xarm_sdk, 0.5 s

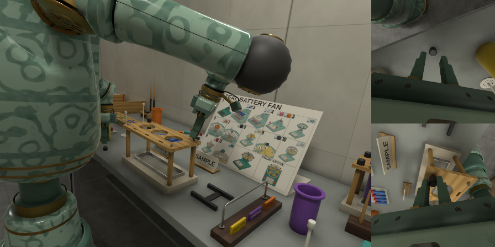R 397 -185 177, -15 25 -96, -86 -51 0, 17. L 282 229 50, 0 0 -100, 53 85 0, 29. Base. Camera -97 -669 395, 66 71 -26, 74 -66 7
right.set_servo_cartesian([396.5, -184.8, 177.3, 180.0, 16.9, -59.4])
right.set_gripper_position(128)
left.set_servo_cartesian([282.1, 228.8, 49.6, -179.9, 0.0, 147.7])
left.set_gripper_position(224)
base.move(0.0, 0.0, 0.0)

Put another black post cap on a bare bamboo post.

right.set_servo_cartesian([396.5, -184.8, 170.4, 179.8, 17.1, -59.4])
right.set_gripper_position(3)
left.set_servo_cartesian([282.1, 228.9, 49.5, -179.8, 0.0, 147.7])
base.move(0.1, -0.1, 0.0)
